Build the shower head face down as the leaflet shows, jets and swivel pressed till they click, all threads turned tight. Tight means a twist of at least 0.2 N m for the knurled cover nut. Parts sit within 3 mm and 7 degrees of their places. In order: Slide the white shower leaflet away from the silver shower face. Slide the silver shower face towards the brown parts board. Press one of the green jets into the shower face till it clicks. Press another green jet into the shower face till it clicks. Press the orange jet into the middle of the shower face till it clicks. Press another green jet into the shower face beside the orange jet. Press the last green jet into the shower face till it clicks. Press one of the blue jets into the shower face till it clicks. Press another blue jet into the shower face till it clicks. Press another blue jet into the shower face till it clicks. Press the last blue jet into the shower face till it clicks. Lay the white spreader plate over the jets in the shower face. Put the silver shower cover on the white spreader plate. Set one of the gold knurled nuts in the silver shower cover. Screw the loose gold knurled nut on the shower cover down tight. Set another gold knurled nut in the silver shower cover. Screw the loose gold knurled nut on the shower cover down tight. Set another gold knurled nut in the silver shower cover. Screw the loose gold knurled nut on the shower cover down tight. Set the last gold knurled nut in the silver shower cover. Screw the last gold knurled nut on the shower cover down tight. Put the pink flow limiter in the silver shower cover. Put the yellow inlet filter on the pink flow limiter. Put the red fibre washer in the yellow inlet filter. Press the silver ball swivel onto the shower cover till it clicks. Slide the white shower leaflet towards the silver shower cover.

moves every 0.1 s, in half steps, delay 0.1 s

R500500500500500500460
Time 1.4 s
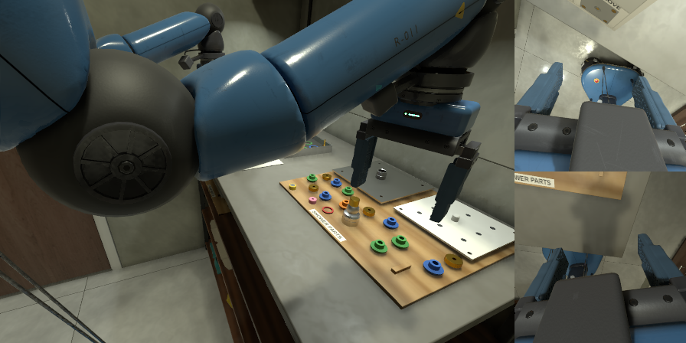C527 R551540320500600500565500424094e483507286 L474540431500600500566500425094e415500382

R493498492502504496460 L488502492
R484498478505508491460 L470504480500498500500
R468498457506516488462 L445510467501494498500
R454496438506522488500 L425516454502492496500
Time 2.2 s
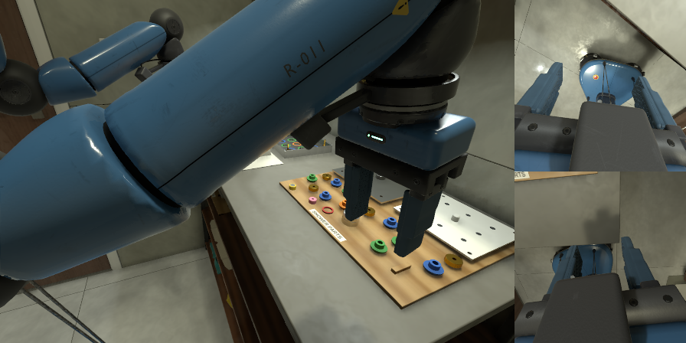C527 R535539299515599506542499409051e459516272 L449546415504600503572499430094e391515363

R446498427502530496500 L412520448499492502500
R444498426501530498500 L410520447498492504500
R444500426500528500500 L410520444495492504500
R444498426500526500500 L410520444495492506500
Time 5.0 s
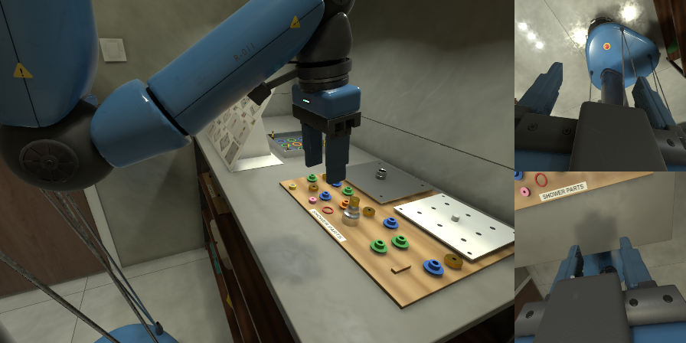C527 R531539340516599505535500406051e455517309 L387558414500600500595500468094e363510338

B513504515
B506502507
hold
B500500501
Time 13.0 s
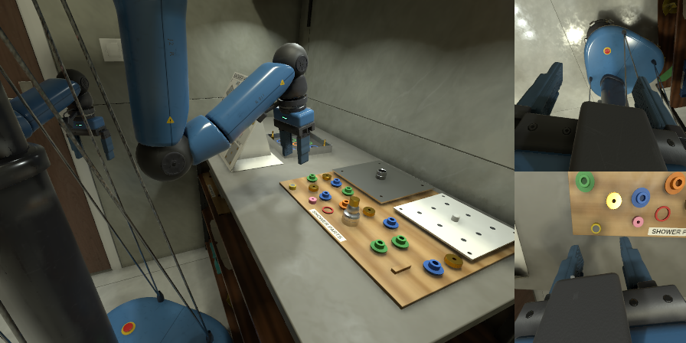C527 R530561399514599509556500417051e463539354 L373579438500600500600500491094e367532359

hold
hold
hold
hold
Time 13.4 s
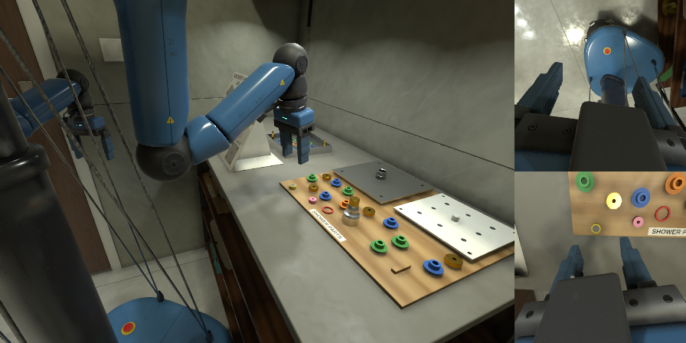C527 R530561399514599509556500417051e463539354 L373579438500600500600500491094e367532359

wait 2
R496492514511488502500
R488482530525476506500
R484476540533468507500
R482470548540462508500
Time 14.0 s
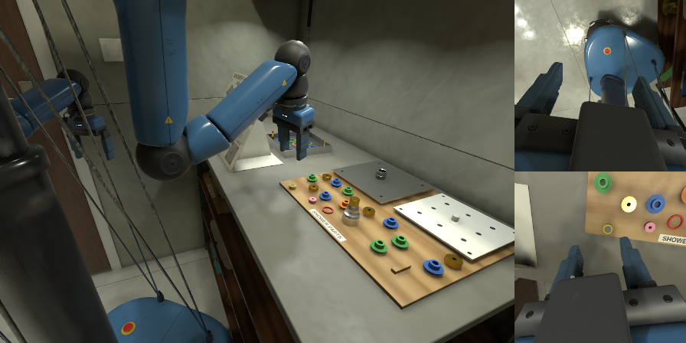C527 R528558403509597523565511425051e463539354 L373579438500600500600500491094e367532359

R480468551541460509500
R480466551542458508500
R481466549544458509500
R479466548543458511500
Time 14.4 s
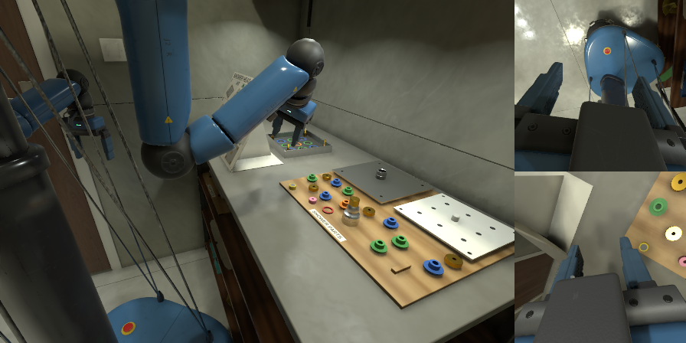C527 R523550416488582556584538461051e465540357 L373579438500600500600500491094e367532359

R477464547541460509500
R477462544542460508500
R477462544544458509500
R478464543541460509500
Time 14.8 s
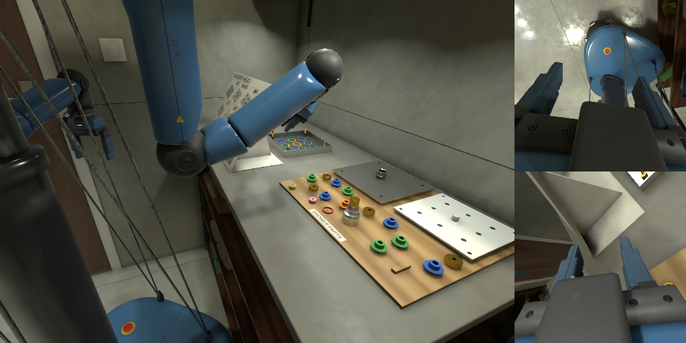C527 R519543425466563570587549498051e470540359 L373579438500600500600500491094e367532359

R481468533535468508500
R487476525527476505500
R491486514515486502500
hold
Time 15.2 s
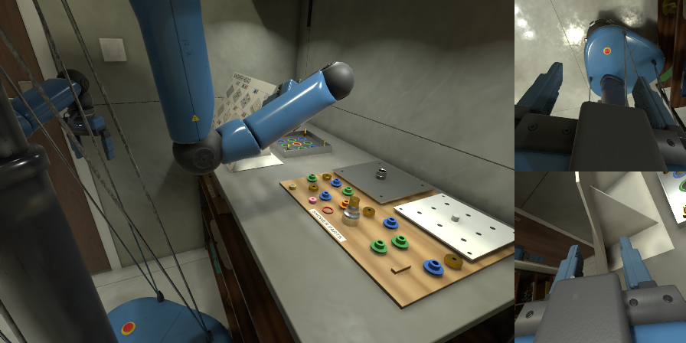C527 R515537432447543573581550530051e477540362 L373579438500600500600500491094e367532359

hold
hold
R495500516
R486500534
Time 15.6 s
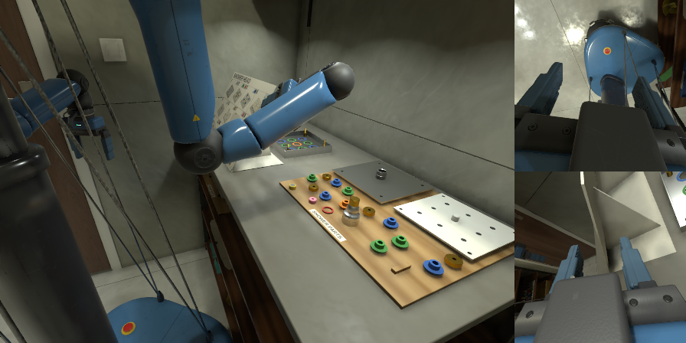C527 R515537433447543573581550530051e477540362 L373579438500600500600500491094e367532359

R480500544
R479498548
R482498543
R486498534
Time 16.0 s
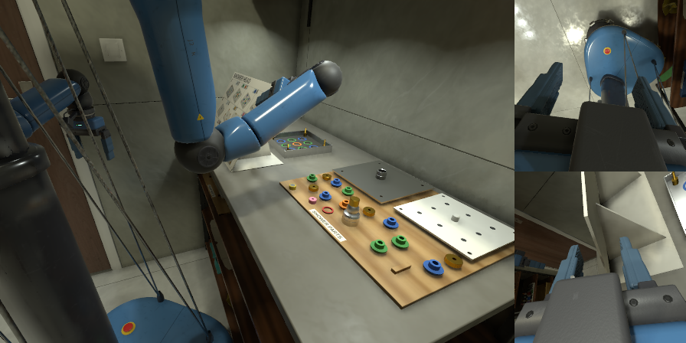C527 R511536442447543573581550530051e477540363 L373579438500600500600500491094e367532359

R491498518
R497498505499500502500
hold
R501500498500500500460
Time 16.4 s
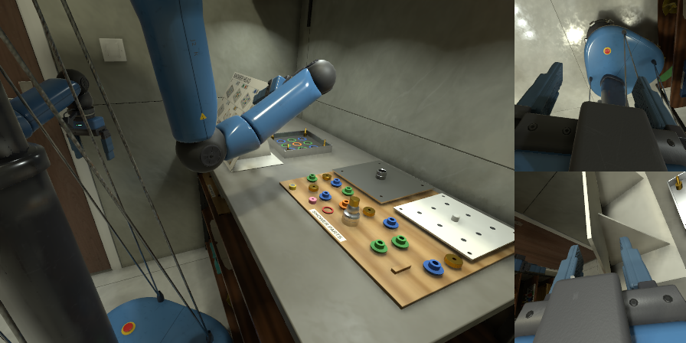C527 R509536446446543573581550530051e477539364 L373579438500600500600500491094e367532359

R501500498500500500460
R500500500500500500460
hold
R500500500500500500460
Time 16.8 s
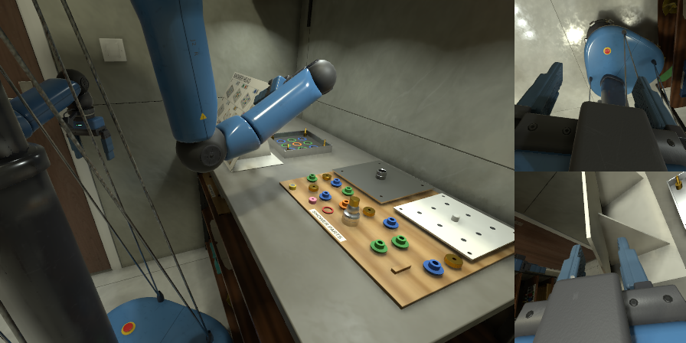C527 R509536446446543573581550530038e477539363 L373579438500600500600500491094e367532359

R500500500500500500470
hold
hold
R499498502
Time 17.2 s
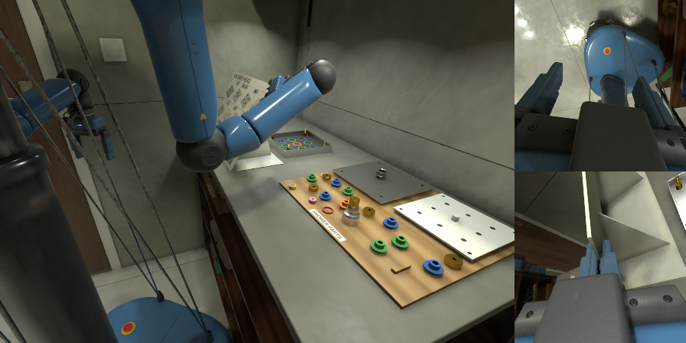C527 R509536446446543573581550530007e477539363 L373579438500600500600500491094e367532359

R487498513
R476498527
R469500537
R466500540
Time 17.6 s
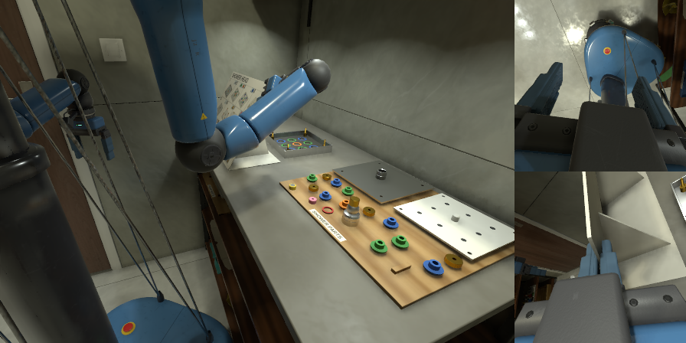C527 R505536451446543573581550530007e477540364 L373579438500600500600500491094e367532359

R464498541
R466498540
R469500537
R476498530
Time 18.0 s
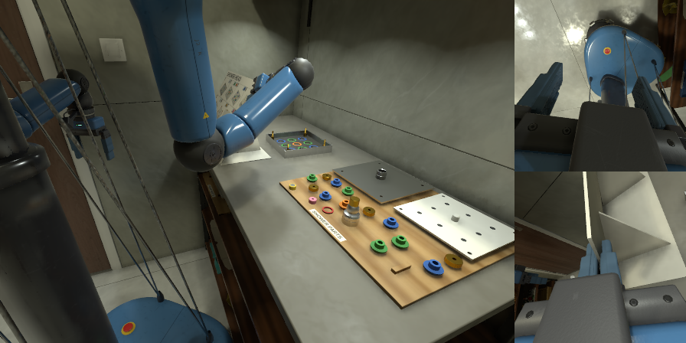C527 R498536459446544572581550530007e476540364 L373579438500600500600500491094e367532359

R487498518
hold
hold
hold
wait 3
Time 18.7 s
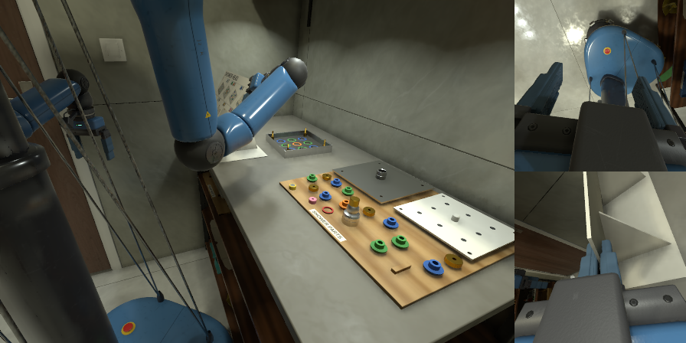C527 R496536462446543572581550530007e476539365 L373579438500600500600500491094e367532359

R499498497
hold
hold
R500498500
R500498500502500501533
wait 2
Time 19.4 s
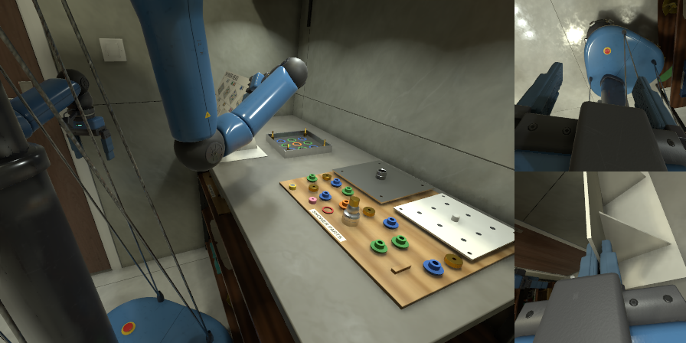C527 R496536462446543573581551530007e476539365 L373579438500600500600500491094e367532359

hold
hold
hold
R501500498
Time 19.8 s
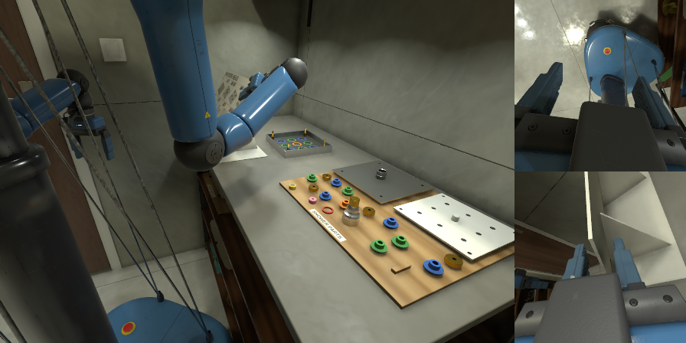C527 R496536462446543573581550530040e476539365 L373579438500600500600500491094e367532359

R504500486
R509500470
R517500454
R522502443497502498500
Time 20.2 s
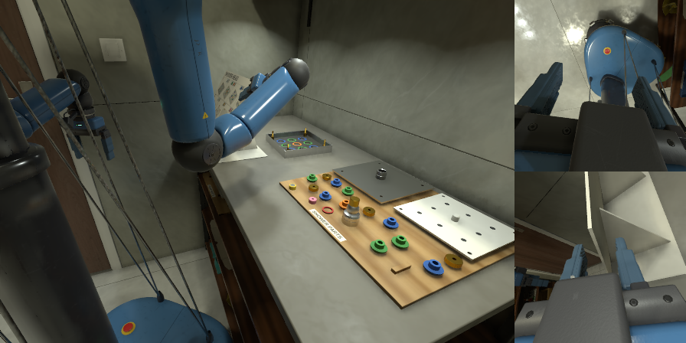C527 R497536457446543573581551530040e474540362 L373579438500600500600500491094e367532359

R524512447482516498500
R523526453464532501500
R523532456455540500500
R527534458453542499500
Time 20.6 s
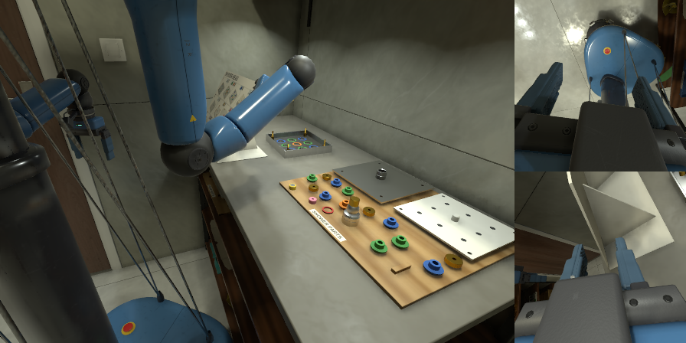C527 R502539447456553572584553512040e471540359 L373579438500600500600500491094e367532359

R532532468453542499500
R537532478453542499500
R544532494453542499500
R550532510453542499500
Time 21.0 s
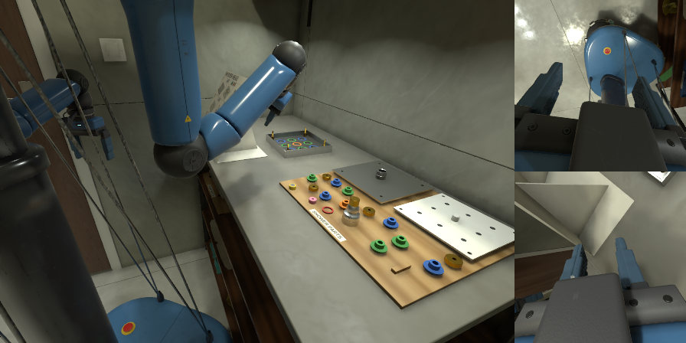C527 R510547439481580557579547461040e472540360 L373579438500600500600500491094e367532359

R554530522453542499500
R556530528456542498500
R556528531463544495500
R556526531468544491486
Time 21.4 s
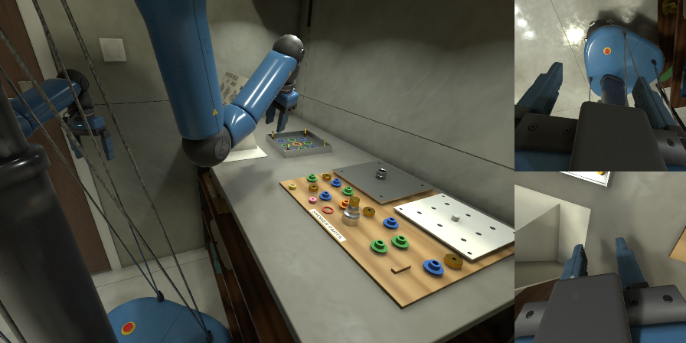C527 R521554443494594534563530428040e480539371 L373579438500600500600500491094e367532359

R555524532472540492500
R559526535475532494500
R567532544480520502500
R573536553484508507500
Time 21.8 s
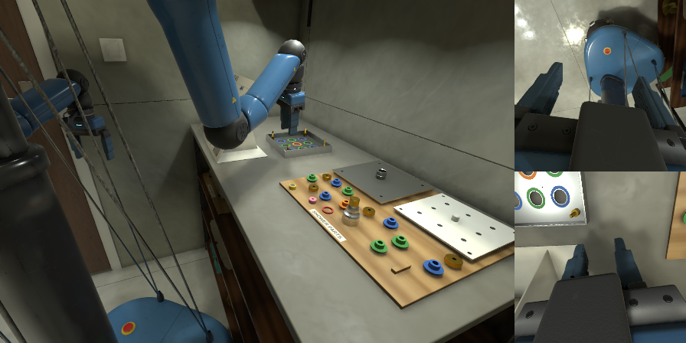C527 R535561452506599509538506408026e492532389 L373579438500600500600500491094e367532359

R576536555487504509500
R573534553491502506500
R558526543498502503500
R538518529
